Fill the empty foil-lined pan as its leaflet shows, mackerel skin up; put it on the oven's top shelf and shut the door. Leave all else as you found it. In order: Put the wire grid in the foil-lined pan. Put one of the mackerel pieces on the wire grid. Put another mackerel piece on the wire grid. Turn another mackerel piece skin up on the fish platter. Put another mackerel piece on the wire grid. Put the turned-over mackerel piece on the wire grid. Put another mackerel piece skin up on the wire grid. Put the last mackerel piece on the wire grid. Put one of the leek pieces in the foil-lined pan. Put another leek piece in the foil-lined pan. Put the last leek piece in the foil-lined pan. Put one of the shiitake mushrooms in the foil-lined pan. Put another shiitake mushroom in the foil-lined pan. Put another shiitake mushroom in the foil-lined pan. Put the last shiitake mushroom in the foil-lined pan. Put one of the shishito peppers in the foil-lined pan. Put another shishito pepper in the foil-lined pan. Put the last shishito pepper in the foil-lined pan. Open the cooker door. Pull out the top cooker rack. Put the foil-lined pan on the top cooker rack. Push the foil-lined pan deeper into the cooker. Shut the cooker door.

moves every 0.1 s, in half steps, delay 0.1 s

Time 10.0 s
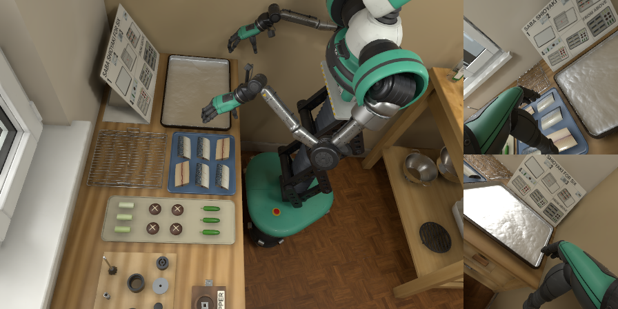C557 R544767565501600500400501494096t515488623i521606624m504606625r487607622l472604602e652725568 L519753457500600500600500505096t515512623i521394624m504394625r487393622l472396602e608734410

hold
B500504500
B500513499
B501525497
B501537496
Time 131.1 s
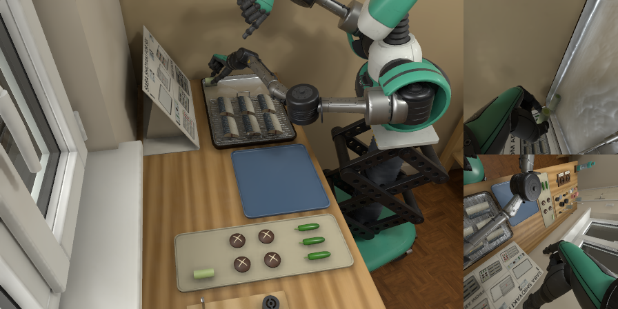C544 R508618508432569525512544411072t515488623i515605624m506543574r490540566l479540559e562623575 L482707568436577496514506401008t515469624i515437625m507455563r490457556l478458551e552667471

L501500499
hold
hold
hold
hold
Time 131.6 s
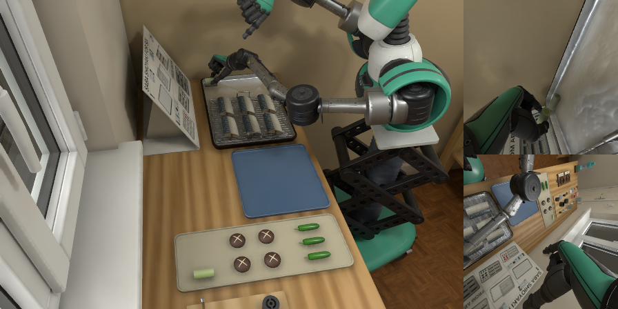C544 R508618508432569525512544411072t515488623i515605624m506543574r490540566l479540559e562623575 L482707568436576496514507401008t515469624i515437625m507455563r490457556l478458551e552667470

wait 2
L501518501
L500536503
L500540503
L500532503
L501528501
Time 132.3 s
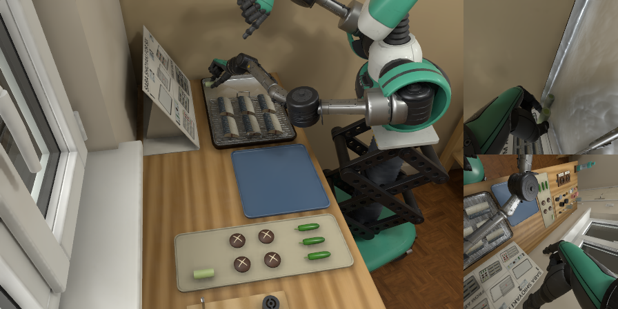C544 R508618508432569525512544411072t515488623i515605624m506543574r490540566l479540559e562623575 L482713569436576496514507401008t515469624i515437625m507455563r490457556l478458551e553669471

L501526499t502493499i501506499
L501514499t500498500i500502500
Lt500501500i500499500
L500500500t499502500
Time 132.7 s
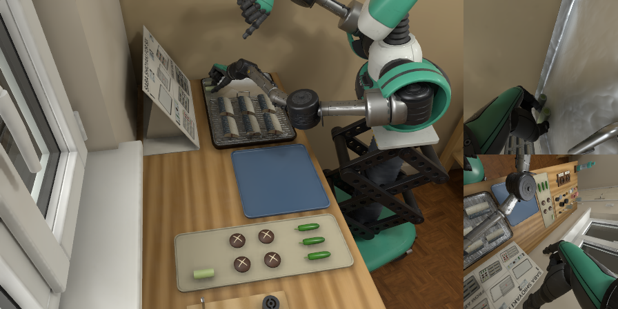C544 R508618508432569525512544411072t515488623i515605624m506543574r490540566l479540559e562623575 L482718569436576496514507401008t515469624i515436625m507455563r490457556l478458551e553672472

Li500499499
Lt500502500i500498500
Li500498500
Lm500500501r500500501l500500501
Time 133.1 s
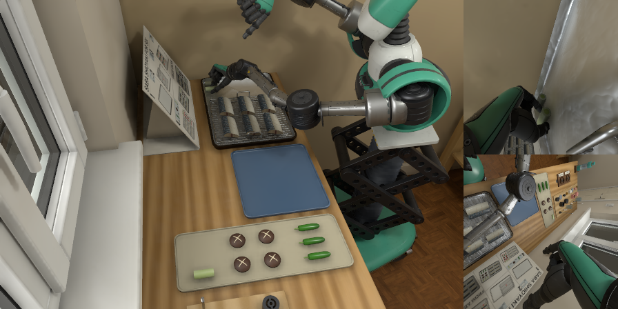C544 R508618508432569525512544411072t515488623i515605624m506543574r490540566l479540559e562623575 L482718569436576496514507401011t515471624i515435625m507455563r490457556l478458551e553672472

L500494500t500501500i500499500m500501504r500501502l501502502
L500470500t500501500
L500440497t500503500i500497500m500500502r500500502l501502503
L501418480t500505500i500495500m500500502r500501506l500501505
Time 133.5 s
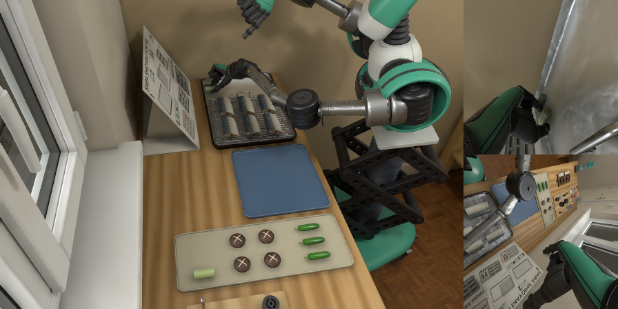C544 R508618508432569525512544411072t515488623i515605624m506543574r490540566l479540559e562623575 L482716569436576496514507401013t515473624i515433625m507456566r490458557l478460552e553671472

L501416456m500500502e483460448
L501442424499500499500t501503500m500500506r500500503l500500503e484470420
L500474400m500500506r500500502l501500502e490488403
L500494387t500501500r500500502e499500392
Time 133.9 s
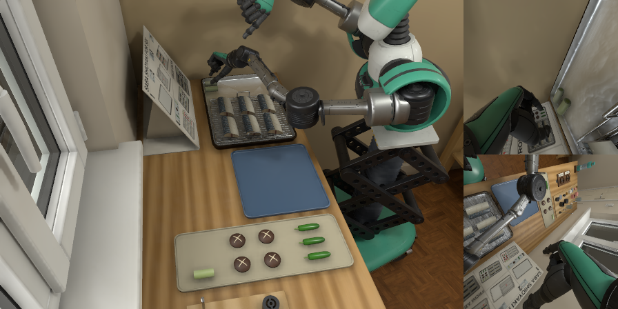C544 R508618508432569525512544411072t515488623i515605624m506543574r490540566l479540559e562623575 L482701561435576496514507401020t515478624i515428625m507456569r490459563l478461557e550664462

L498498385499500499500r500500502l501500502e509500394
L501502385496500498500r500500502l500500501e516498399
L501502385e522498402
L501504385e527498405
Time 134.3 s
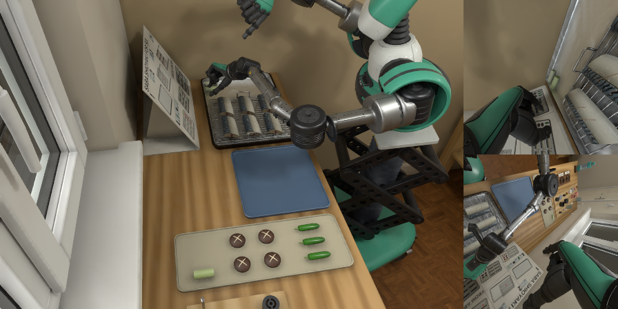C544 R508618508432569525512544411072t515488623i515605624m506543574r490540566l479540559e562623576 L482700541436576496514506401021t515478624i515428625m507456574r490459565l479461559e552664440

L500502384499498499500e533496408
L500500384
L501502385496500498500
L501502385
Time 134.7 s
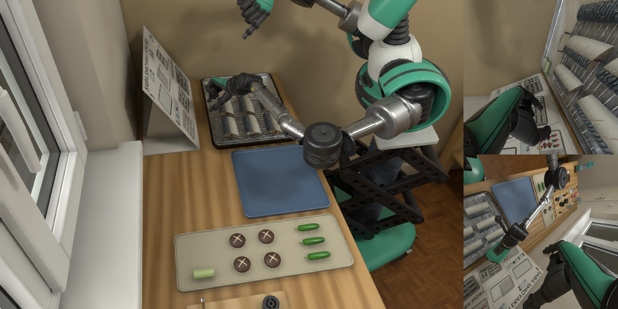C544 R508618508432569525512544411072t515488623i515605624m506543574r490540566l479540559e562623575 L482700515436576494514505401021t515478624i515428625m507456574r490459566l478461559e558664421

L501502385
L500502384497498500500
L498500385e554486440
L500500387497500500500
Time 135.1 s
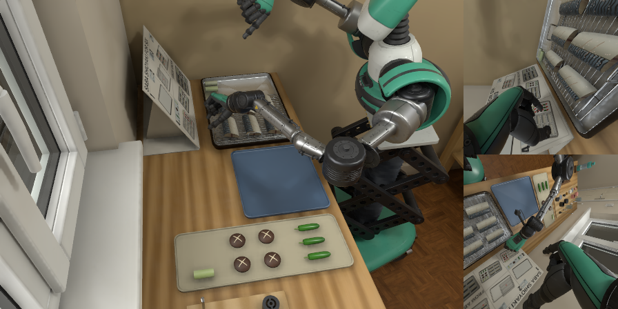C544 R508618508432569525512544411072t515488623i515605624m506543574r490540566l479540559e562623575 L483701495436577493514503401021t515478624i515428625m507456574r490459566l478461559e568663406

L501500385
L502502387497500497500
L500500387
L500500387497500500500
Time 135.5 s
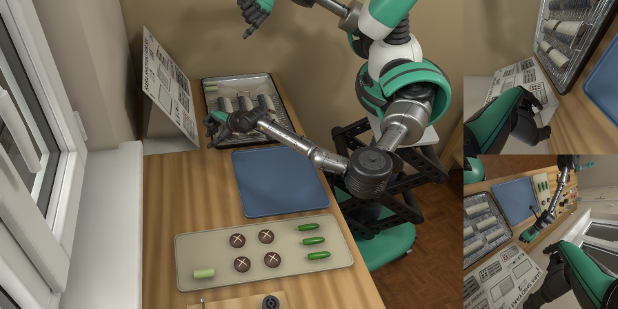C544 R508618508432569525512544411072t515488623i515605624m506543574r490540566l479540559e562623575 L483701469436577492514501401021t515478624i515428625m507456574r490459566l478461559e580661396

L501500385497500500500
L501500385497498500500
L500500387497498500500
L500502387496500498500e532490485
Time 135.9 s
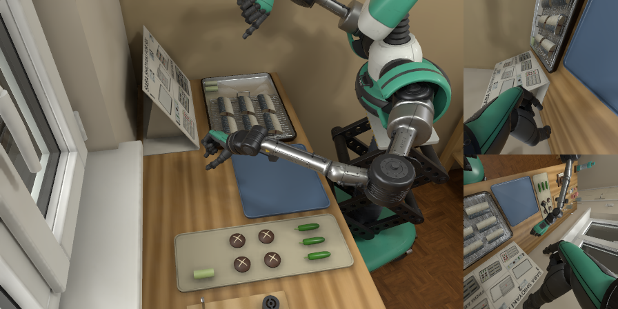C544 R508618508432569525512544411072t515488623i515605624m506543574r490540566l479540559e562623575 L483701446436577491514500401021t515478624i515428625m507456574r490459566l478461559e590660390

L501500388
L501498388497500500500
L502500387
L502502387497500500500
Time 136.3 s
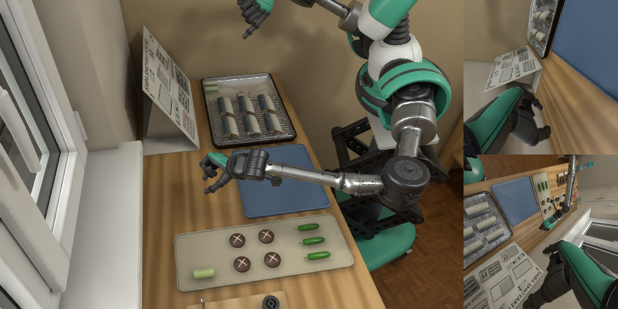C544 R508618508432569525512544411072t515488623i515605624m506543574r490540566l479540559e562623575 L482701423437577490514498401021t515478624i515428625m507456574r490459566l478461559e595659387

L501502385
L501502388496500498500
L501500388
L501500388e477496510
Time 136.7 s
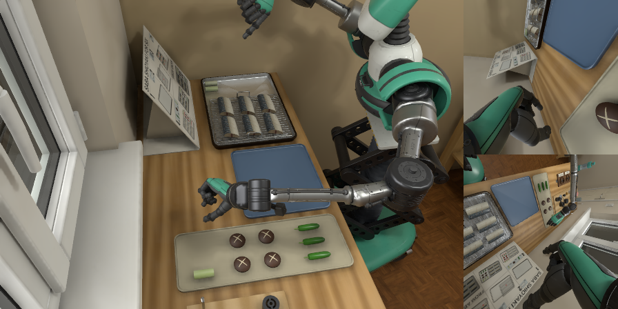C544 R508618508432569525512544411072t515488623i515605624m506543574r490540566l479540559e562623575 L482701400437577489513497401021t515478624i515428625m507456574r490459566l478461559e596660387

L502500390497498500500e465498513
L501498397
L501502412
L500500435
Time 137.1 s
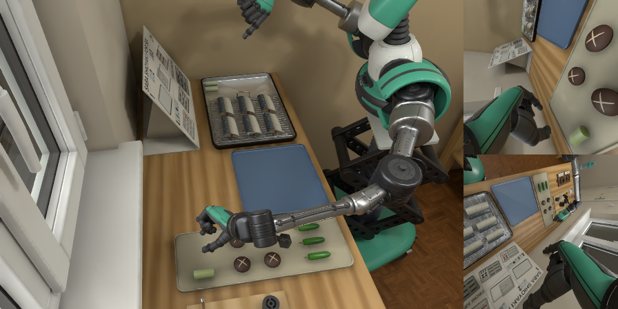C544 R508618508432569525512544411072t515488623i515605624m506543574r490540566l479540559e562623575 L483701380437577488513496401021t515478624i515428625m507456574r490459566l478461559e590660390

L501500459
L500500479
hold
hold
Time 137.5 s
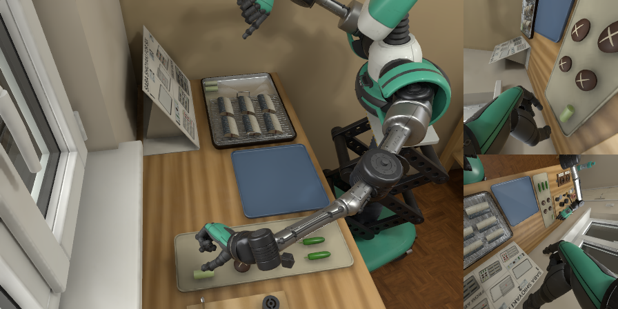C544 R508618508432569525512544411072t515488623i515605624m506543574r490540566l479540559e562623575 L482702367437576488513496401021t515478624i515428625m507456574r490459566l478461559e582660395

L500498500499500499500
hold
hold
hold
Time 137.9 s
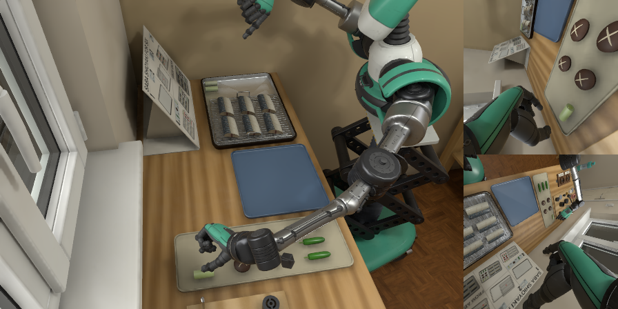C544 R508618508432569525512544411072t515488623i515605624m506543574r490540566l479540559e562623575 L482701367437577488513495401021t515478624i515428625m507456574r490459566l478461559e581660395

hold
L501524499
L502550496499500501500
L502566496
L500562497
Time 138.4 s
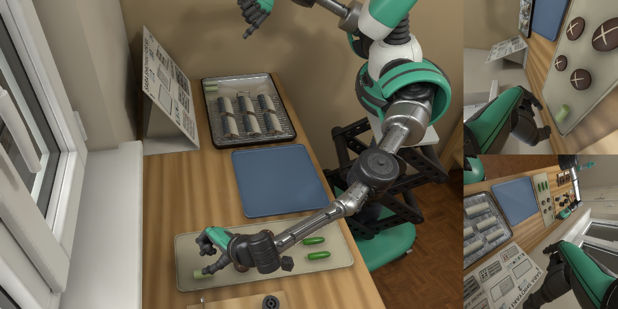C544 R508618508432569525512544411072t515488623i515605624m506543574r490540566l479540559e562623575 L483706367437577487513495401021t515478624i515428625m507456574r490459566l478461559e580661396

L501550499
L500536500
L500520500
hold
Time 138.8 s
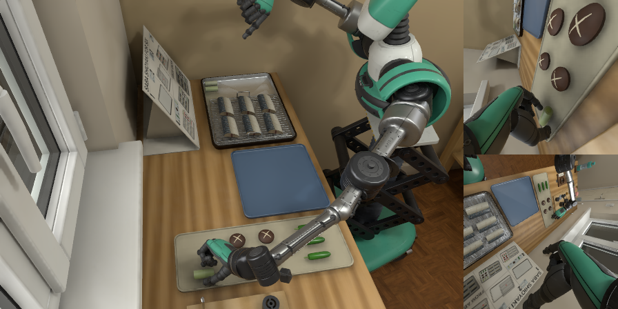C544 R508618508432569525512544411072t515488623i515605624m506543574r490540566l479540559e562623575 L483717366437576487513495401021t515478624i515428625m507456574r490459566l478461559e577666399

hold
Lt500498500i500502500
Lt500492500i500507500
Lt500489500i500511500
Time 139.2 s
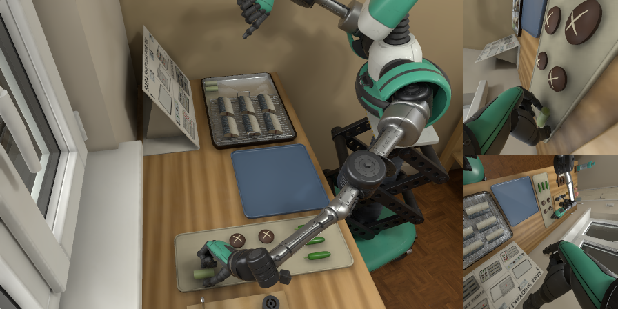C544 R508618508432569525512544411072t515488623i515605624m506543574r490540566l479540559e562623575 L482718366437576487513495401021t515478624i515428625m507456574r490459566l478461559e576666399

Lt500489500i500511500
Lt500499500i500502500
Lt501497498i501504498m500500499r500500499l501500499
Lt501492497i501508497m500500497r500500497l501500497
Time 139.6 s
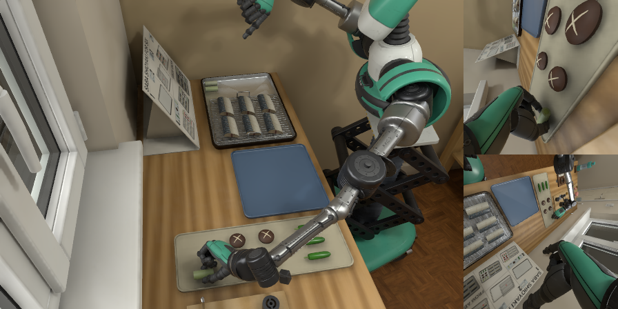C544 R508618508432569525512544411072t515488623i515605624m506543574r490540566l479540559e562623575 L482718366437576487513495401009t515470625i515436626m507456574r490459566l478461559e576666399

hold
L501494501t501491498m500500497r500500497l501500497
L501470501i501508498m500500497r500500497l501499497
L501442504m500500497
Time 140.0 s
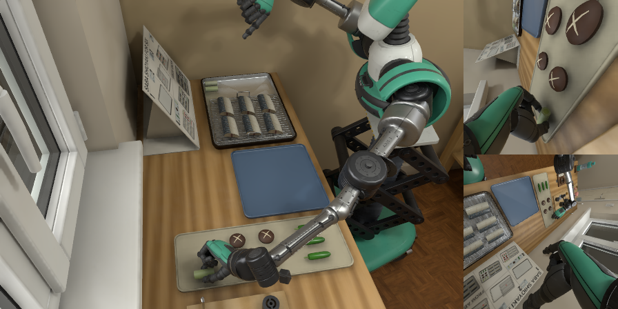C544 R508618508432569525512544411072t515488623i515605624m506543574r490540566l479540559e562623575 L483717367437576487513495401008t515469624i515437625m507456570r490459562l479461556e577666399

L499420523m500500497r500500497l500500498e547466463
L501420548t500492498m500500497l500500498e561468458
L502444579m500500497r500499497
L501472602503500500500
